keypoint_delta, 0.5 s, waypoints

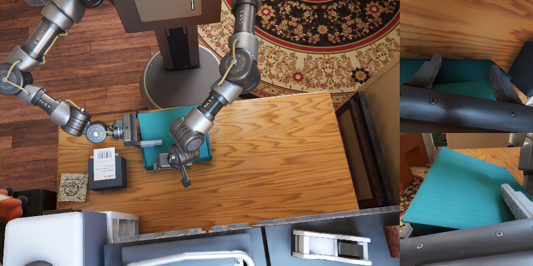R -182 1065 341, 98 19 12, 15 -19 -97, 106. L -148 1111 205, -37 93 -6, -92 -37 -13, 76. Base. Camera 1160, -3 96 29, 100 3 0

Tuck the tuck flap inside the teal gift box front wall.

R500507499499492499497515504 L499501500500501503500501502 B500500500
